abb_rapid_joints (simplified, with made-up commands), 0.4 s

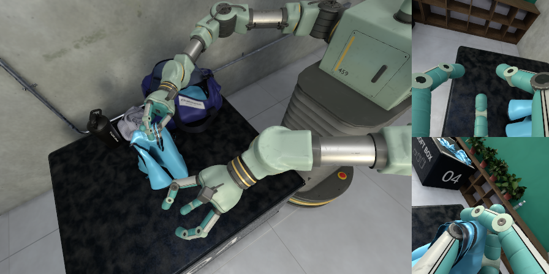R joints 98 37 -110 67 30 14 139, 790 -166 388, 77 63 -12, 64 -74 22, 27, tips 0 16 137, 0 -20 137, 29 5 128. L joints 115 13 -126 70 -132 40 27, 802 78 402, 88 -12 -46, 24 -72 65, 50, tips 0 33 147, 28 -16 147, -30 -15 147. Torso joints 214. Camera 766 204 834, -22 -50 -83, -85 52 -9
T_ROB_R: MoveAbsJ [97.7,37.1,-109.7,67.2,30.5,13.8,139.4], v10, fine, tool0;
T_ROB_R: g_MoveTo 27.2;
T_ROB_R: Set_thumb [0.0,15.6,137.2];
T_ROB_R: Set_index [0.2,-20.0,137.0];
T_ROB_R: Set_middle [28.8,4.6,128.2];
T_ROB_L: MoveAbsJ [115.3,13.1,-126.2,70.0,-132.4,40.4,26.9], v10, fine, tool0;
T_ROB_L: g_MoveTo 49.9;
T_ROB_L: Set_thumb [0.0,32.9,146.6];
T_ROB_L: Set_index [28.3,-16.4,146.5];
T_ROB_L: Set_middle [-29.5,-15.3,146.5];
Set_torso [214.4];

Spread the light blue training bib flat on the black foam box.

T_ROB_R: MoveAbsJ [97.6,39.9,-106.0,81.1,30.8,6.9,136.9], v200, fine, tool0;
T_ROB_R: g_MoveTo 46.4;
T_ROB_R: Set_thumb [0.0,26.0,126.8];
T_ROB_R: Set_index [-30.3,-17.2,114.4];
T_ROB_R: Set_middle [28.3,-15.8,118.7];
T_ROB_L: MoveAbsJ [116.1,19.1,-123.1,75.4,-115.3,51.6,21.2], v200, fine, tool0;
T_ROB_L: g_MoveTo 50.2;
T_ROB_L: Set_thumb [0.0,33.1,146.6];
T_ROB_L: Set_index [28.6,-16.6,146.5];
T_ROB_L: Set_middle [-28.4,-16.5,146.5];
